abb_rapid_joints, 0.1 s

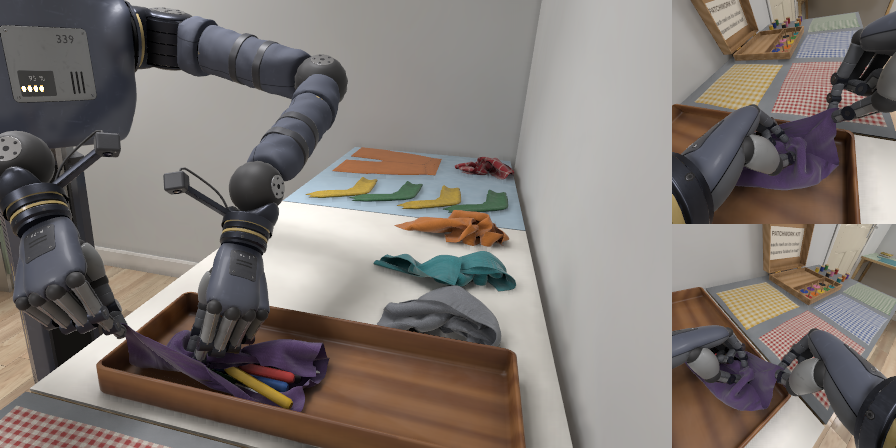R joints 46 35 -66 116 15 -82 106, 541 -74 95, 23 40 -88, 88 -47 2, 0, tips 15 41 123, 17 53 124, 7 45 63, -10 42 56, -22 42 51. L joints 79 30 -106 87 66 -25 57, 575 2 46, -16 -39 -91, -92 39 0, 8, tips 15 -31 125, 15 -63 125, 6 -44 74, -10 -40 65, -21 -39 59. Torso joints 658. Base. Camera 1056 -220 401, -69 64 -34, 67 74 4
T_ROB_R: MoveAbsJ [46.1,34.6,-65.6,116.2,14.6,-82.2,106.3], vmax, fine, tool0;
T_ROB_R: g_MoveTo 0.0;
T_ROB_R: Set_thumb [15.4,40.7,122.6];
T_ROB_R: Set_index [16.7,52.9,123.6];
T_ROB_R: Set_middle [6.6,44.8,62.8];
T_ROB_R: Set_ring [-10.5,42.5,56.0];
T_ROB_R: Set_little [-22.0,42.1,51.1];
T_ROB_L: MoveAbsJ [78.8,29.8,-106.3,87.5,66.5,-25.2,56.6], vmax, fine, tool0;
T_ROB_L: g_MoveTo 7.6;
T_ROB_L: Set_thumb [15.2,-30.8,124.5];
T_ROB_L: Set_index [15.4,-63.1,125.3];
T_ROB_L: Set_middle [6.3,-43.8,74.0];
T_ROB_L: Set_ring [-9.8,-40.1,65.5];
T_ROB_L: Set_little [-21.2,-39.2,59.0];
Set_torso [657.9];
Set_base [0.0,0.0,0.0];

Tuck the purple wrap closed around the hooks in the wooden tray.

T_ROB_R: Set_thumb [16.8,52.0,118.5];
T_ROB_R: Set_index [18.6,42.0,118.8];
T_ROB_R: Set_middle [6.6,44.8,62.7];
T_ROB_R: Set_ring [-10.5,42.4,55.7];
T_ROB_R: Set_little [-21.5,42.1,50.9];
T_ROB_L: MoveAbsJ [79.1,30.1,-106.2,87.9,66.6,-25.5,56.6], vmax, fine, tool0;
T_ROB_L: g_MoveTo 7.3;
T_ROB_L: Set_thumb [15.2,-31.1,124.8];
T_ROB_L: Set_index [15.7,-62.6,125.4];
T_ROB_L: Set_middle [6.2,-44.0,74.0];
T_ROB_L: Set_ring [-10.0,-39.9,65.4];
T_ROB_L: Set_little [-20.8,-39.3,59.5];
